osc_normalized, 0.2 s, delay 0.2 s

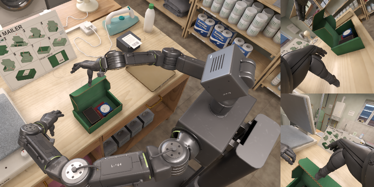R 607 152 1118, 16 45 -88, 96 13 24, 81, tips 13 -10 103, 18 89 104, 3 89 105, -11 90 102, -23 88 86. L 586 344 959, 9 -19 -98, -40 89 -21, 81, tips 13 11 103, 18 -89 104, 3 -89 105, -10 -87 103, -23 -85 87. Base. Camera 49 502 1945, 31 -47 -83, -76 -65 9

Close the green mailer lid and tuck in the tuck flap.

[-0.007, 0.003, -0.023, 0.000, 0.000, 0.000, -0.44, 0.000, 0.039, 0.000, -0.001, -0.049, 0.001, 0.000, -0.044, 0.000, 0.000, -0.039, 0.001, -0.001, -0.037, 0.011, 0.020, -0.018, -0.021, 0.000, 0.000, 0.000, -1.00, 0.000, 0.000, 0.000, 0.000, 0.000, 0.000, 0.000, 0.000, 0.000, 0.000, 0.000, 0.000, 0.000, 0.000, 0.000, 0.000, 0.000, 0.000]
